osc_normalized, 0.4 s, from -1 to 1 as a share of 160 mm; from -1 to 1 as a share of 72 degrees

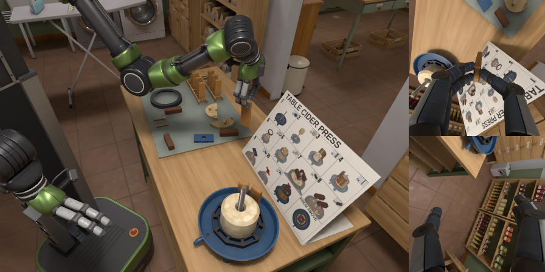R 458 -170 220, 76 10 -64, 63 9 77, 126, tips 0 -75 146, 12 74 147, -12 74 147. L 598 375 293, 2 -2 -100, 24 97 -1, 5, tips 0 12 144, 12 -11 146, -12 -10 147. Base. Camera 818 -306 773, -36 65 -67, 87 49 1

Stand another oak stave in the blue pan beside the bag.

[0.000, -0.002, 0.000, 0.000, 0.000, 0.000, -1.00, 0.000, 0.000, 0.000, 0.000, 0.000, 0.000, 0.000, 0.000, 0.000, 0.436, -0.536, 0.057, -0.007, 0.005, -0.185, 1.00, 0.000, 0.000, 0.000, 0.000, 0.000, 0.000, 0.000, 0.000, 0.000, 0.000, 0.000, 0.000]
